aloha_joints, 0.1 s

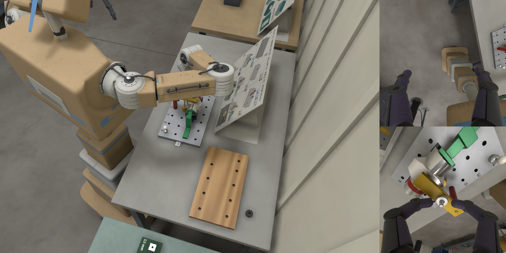R joints 89 47 -106 119 -65 -11 5, 339 -248 132, 9 16 -98, -90 43 -1, 34, tips 0 -26 130, 0 25 131. L joints 136 27 -108 108 -83 40 -104, 347 218 396, 0 0 -100, 0 -100 0, 126, tips 0 75 146, 0 -74 147. Torso joints 665. Base. Camera -347 -782 1207, 44 32 -84, 59 -81 0
[2.374, 0.477, -1.878, 1.876, -1.449, 0.693, -1.811, 1.00, 0.000, 0.075, 0.146, 0.000, -0.074, 0.147, 1.548, 0.825, -1.844, 2.082, -1.140, -0.191, 0.084, 0.27, 0.000, -0.026, 0.130, 0.000, 0.025, 0.131, 0.665, 0.000, 0.000, 0.000]

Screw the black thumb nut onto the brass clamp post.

[2.374, 0.477, -1.878, 1.877, -1.449, 0.693, -1.811, 1.00, 0.000, 0.075, 0.146, 0.000, -0.074, 0.147, 1.566, 0.828, -1.835, 2.100, -1.158, -0.177, 0.103, 0.27, 0.000, -0.027, 0.130, 0.000, 0.025, 0.130, 0.665, 0.000, 0.000, 0.000]
